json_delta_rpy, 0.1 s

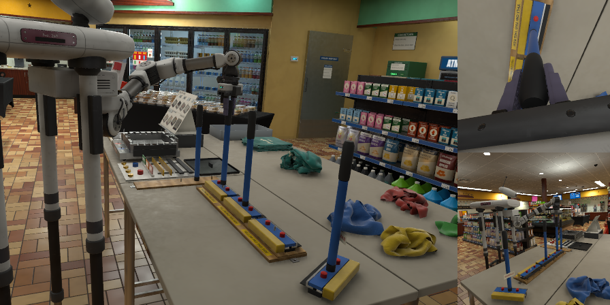R 747 -137 380, 0 1 -100, 100 0 0, 29. Base. Camera -419 -1160 583, 73 64 -24, 66 -74 6

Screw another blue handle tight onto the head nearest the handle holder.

{"arm": {"position": {"x": 0.2, "y": -0.1, "z": -3.3}, "grip": 0.00}}
